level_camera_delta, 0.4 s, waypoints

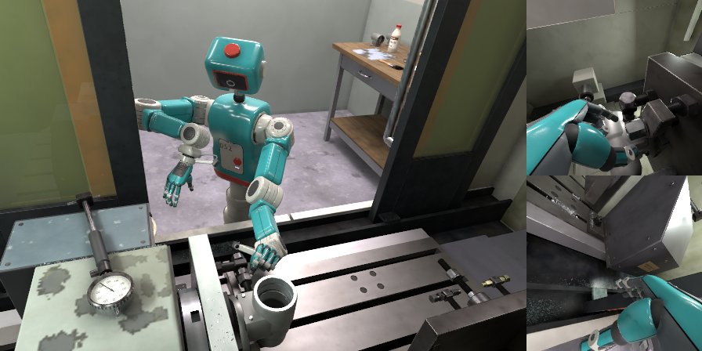R -170 588 735, 0 100 0, -45 0 -89, 63, tips 10 -8 81, 14 69 82, 3 70 83, -8 70 80, -19 69 68. L 15 515 429, -39 2 -92, -22 97 11, 22, tips 10 -9 82, 9 -53 83, 4 -29 49, -6 -27 44, -14 -26 39. Camera 1568, 4 57 82, 100 -7 0

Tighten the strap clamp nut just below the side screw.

R500500500500500500500 L540470550500500500499t500501500i500499500m500500500r500500500l500500500
